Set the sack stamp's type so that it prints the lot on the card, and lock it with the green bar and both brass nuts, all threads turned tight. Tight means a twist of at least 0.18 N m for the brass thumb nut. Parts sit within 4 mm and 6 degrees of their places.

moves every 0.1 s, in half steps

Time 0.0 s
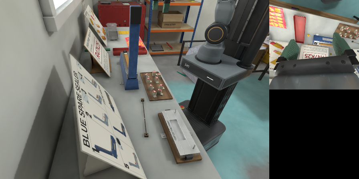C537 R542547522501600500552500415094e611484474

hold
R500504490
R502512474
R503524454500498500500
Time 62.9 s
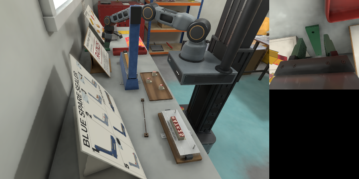C537 R446621551480598496518500402050e526547512

R500500500
hold
R500502500
R503506501
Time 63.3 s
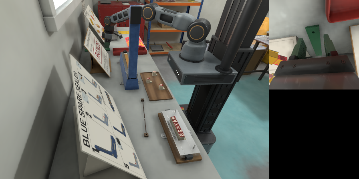C537 R446621551480598496518500402050e526547512

R504516499500502500500
R504522499
R503524501
R503520501
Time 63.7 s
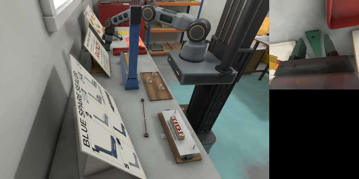C537 R447624551479598497517500401050e526548512

R500514500
R500506500
hold
R500500500500500500460
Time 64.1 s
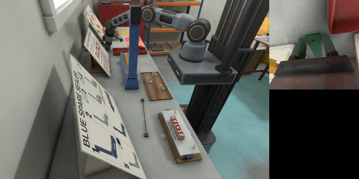C537 R447627551479598497517500401050e526549512

R500500500500500500460
R500500500500500500460
hold
hold
R500500500500500500460
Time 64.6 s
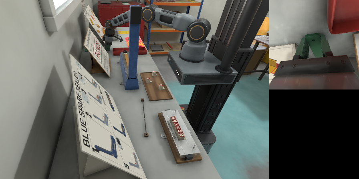C537 R447627551479598497517500401034e526550512

R500500500500500500465
hold
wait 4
R500482500
R500460500
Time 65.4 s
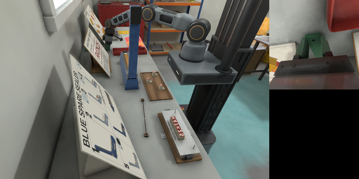C537 R447624551480598497517500401034e526549512

R503432501
R510416500
R538418499
R573436497
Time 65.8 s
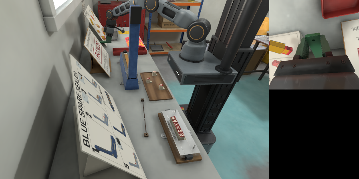C537 R453608551479598497517500401034e530535511

R594452496
R602464494
R606470489499496498500
R605474480501490497500
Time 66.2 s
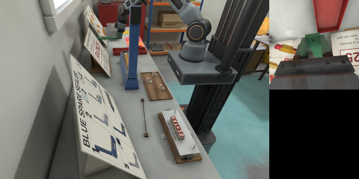C537 R472601549479598496518500402034e543512508

R600478466502480496500
R594480450502470496500
R585484433502462496500
R576488419503456493500
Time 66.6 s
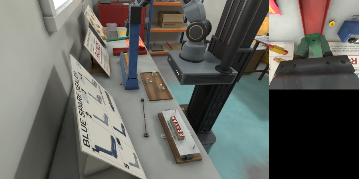C537 R495596537483598494541502409034e557498501

R563492411503450493500
R556494404501446494500
R551496400499446496500
R548498400499444498500
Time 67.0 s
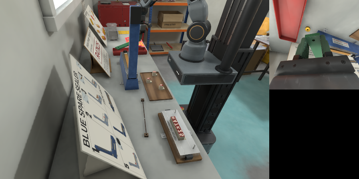C537 R507595516489599490574501432034e566490490

R544500398499442498500
R540500395498442497500
R533502393496444498500
R531504392494444499500
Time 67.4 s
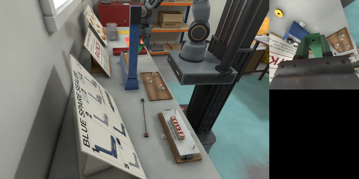C537 R515595494496599486595499469034e573486481

R526504393493448500500
R522506391494452502500
R521506389494456502500
R520506390494460502500
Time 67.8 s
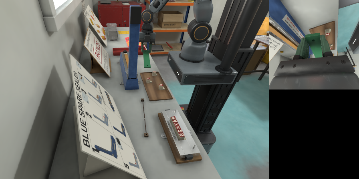C537 R521597470501598482600500503034e577485475

R518506391494470502500
R519506393496480501500
R521506392497490499500
R521506389497496499500
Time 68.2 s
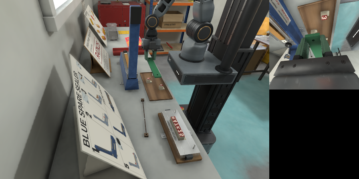C537 R525598447503598481599500516034e578485470

R521506389
R522506391
R522508393
R523508392
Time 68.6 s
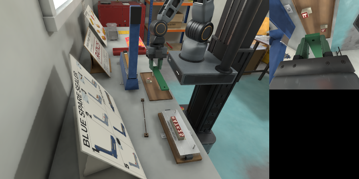C537 R530600427503598481599500516034e576486463

R525508391
R527508390
R528508392
R530510390
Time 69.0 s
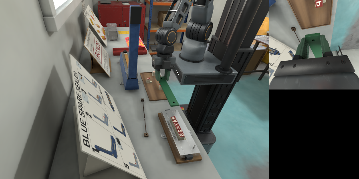C537 R537602401503598481599500516034e573489453

R531510392
R531510392
R529510393
R529512393496500498500
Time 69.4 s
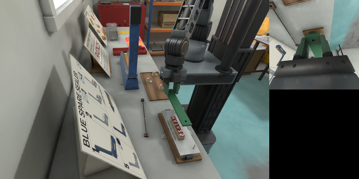C537 R542604381503598481599500516034e573494440

R528516399
R525522413
R517528443
R506532474
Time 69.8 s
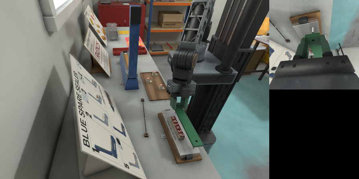C537 R548609363503598480599500516034e572501429

R502520492
R501506497
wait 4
R500500500
hold
hold
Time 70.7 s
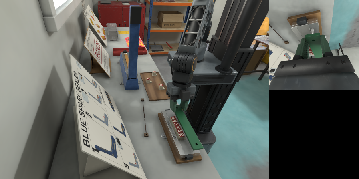C537 R548611362503598480599500516034e572502427

hold
R501500504
R500502510
R500504510
R499504506
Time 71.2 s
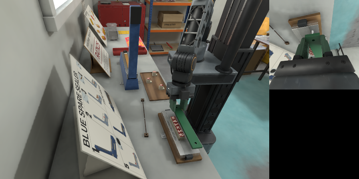C537 R548612364503598479599500516034e572502427

R501504502
R500504500
R500506500
R500508500
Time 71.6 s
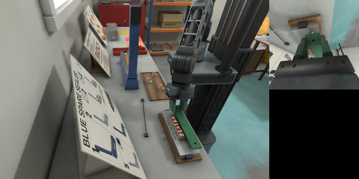C537 R548613364504598480599500516034e571503427

R500510500
R500498500
hold
hold
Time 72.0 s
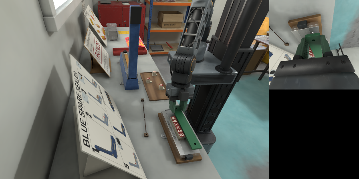C537 R548613364504598480599500516034e571503427

hold
R500500500
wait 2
R501498502
R501496502
R500494500
R498494501500498500500
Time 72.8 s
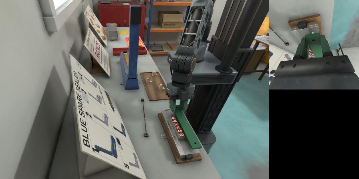C537 R548612364503598480599500516034e571502427

hold
R500500500
R500504500
R500506500
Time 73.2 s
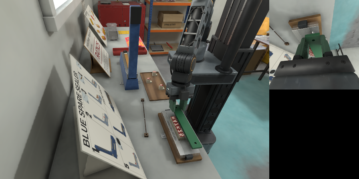C537 R548613364504598480599500517034e571502427

R500506500
R500508500
R499512503501500502500
R499512503
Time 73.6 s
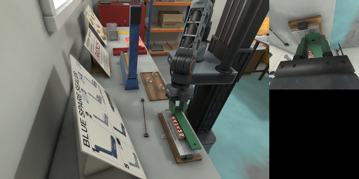C537 R548614364503598479599500517034e571503426

R501510502
R501510502
R499510503
R499508503
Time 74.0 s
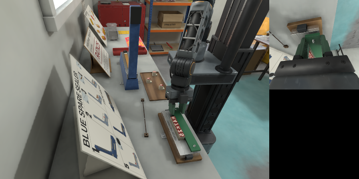C537 R548617364503598479599500517034e570504425

R500498500
hold
hold
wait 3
R499500503
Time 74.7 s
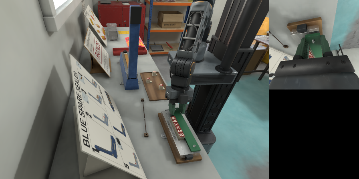C537 R548617364503598480599500517034e571504425

R499502503
R498504504499500498500
hold
R499504503
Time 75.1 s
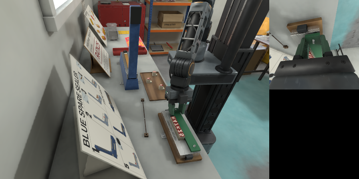C537 R547617364504598479599500517034e570505425

hold
hold
R499500503
hold
R499500503500500500510
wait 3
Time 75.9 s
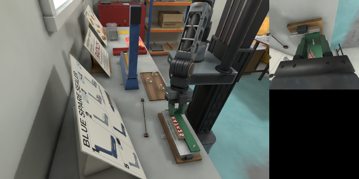C537 R547617364504598479599500517037e570505425

hold
hold
R500500500500500500494
R500486500
R499466503
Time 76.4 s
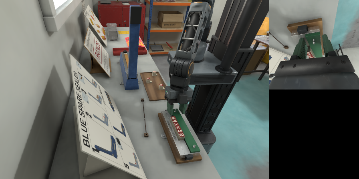C537 R547616364504598479599500517044e570504425

R495450525
R489448551503502501500
R481462578
R475484599503500501500
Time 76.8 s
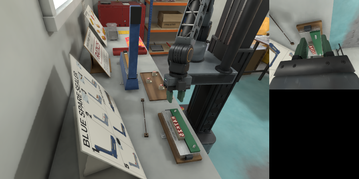C537 R545606374503598480599500516038e572496436

R474498607504500499500
R473502610
R473502610506500501500
R474500612506502501500
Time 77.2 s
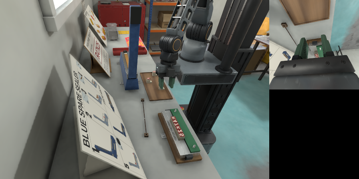C537 R539606398503598482599500516038e572491447

R474500612506502501500
R472502611506502501500
R472502611507500503500
R473500610508500502500
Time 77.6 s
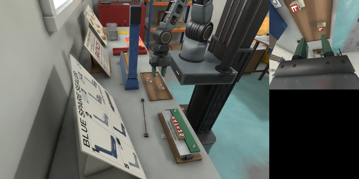C537 R533606422502599485599500515038e572488458

R475500609507502500500
R473502610506502501500
R472502608506500501500
R472500608508500502500
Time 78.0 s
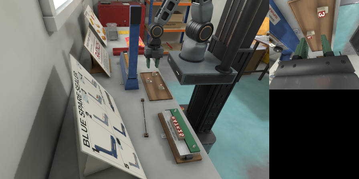C537 R527606446502599488599500514038e572487466

R470500610508502502500
R470502610
R470502610506500501500
R469502611508502502500
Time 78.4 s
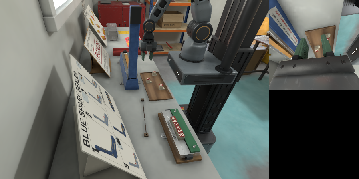C537 R521606469501600492599500513038e569487473

R469500608508502502500
R467500607507500500500
R465502608506500501500
R462502608506502501500
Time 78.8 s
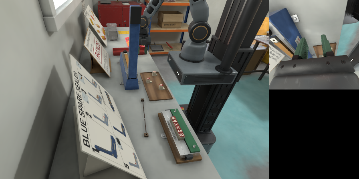C537 R514606493500600496599500512038e564489481

R452502603
R439504595506500501500
R424510583506500501500
R415518567
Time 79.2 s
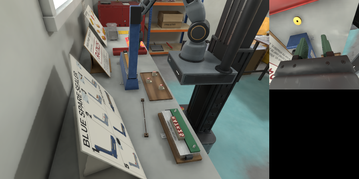C537 R502607513500600498599500512038e555496490

R428542547503500501500
R450566529
R473564514
R489552505
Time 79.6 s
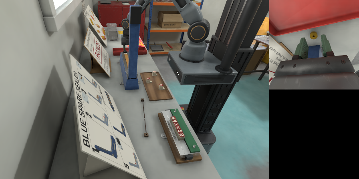C537 R491617520501600499599499512038e543506496

R497528502
R500512500
hold
hold
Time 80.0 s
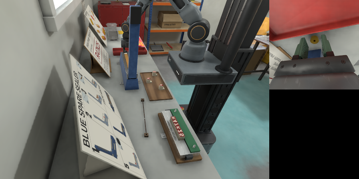C537 R490622520500600499599500512038e541509497

R499508498
R499516498
R499522498
R501522497
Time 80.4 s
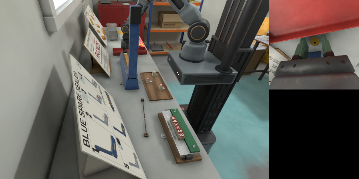C537 R490625520500600499599500512038e539510498

R501520497
R499514498
R500506500
R500502500
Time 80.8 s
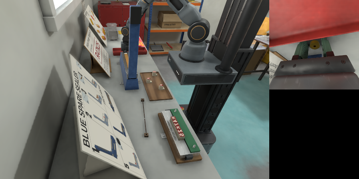C537 R490628519500600500599500512038e538512498

R500500500500500500462
hold
hold
hold
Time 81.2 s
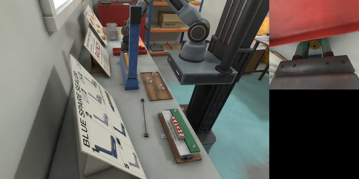C537 R490628519500600500599500512037e538512498

hold
hold
hold
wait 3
R500482500
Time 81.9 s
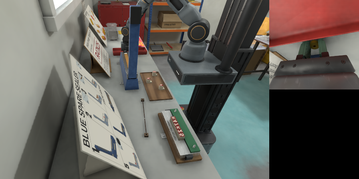C537 R490628519500600500599500512023e538512498

R500458500
R504432499
R513418494
R539424479
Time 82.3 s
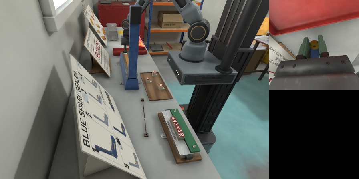C537 R491615519500600500599500512023e545504495

R566440462
R578464444
R577486431
R565498415
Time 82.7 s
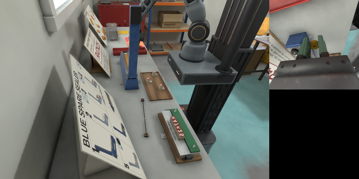C537 R504607510500600500599500512023e559493487

R553500404
R541500397
R535500394
R531500392
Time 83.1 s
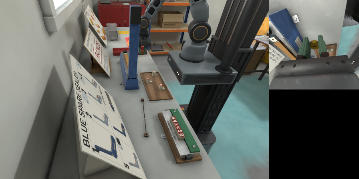C537 R516606486500600500599500512023e566488478

R531500392
R530500390497492499500
R530500390497484499500
R526502393497480499500
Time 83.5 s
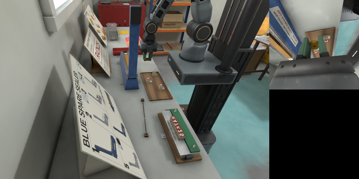C537 R523606463500600500598500518023e571487470

R526502393497476499500
R526502388499474498500
R526502388500472500500
R525502391497470499500
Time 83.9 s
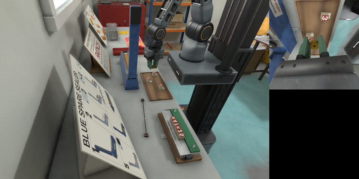C537 R529607440500600501593500536023e572487462

R524502389497468499500
R524502389497466499500
R524502389497466499500
R525502387499466498500
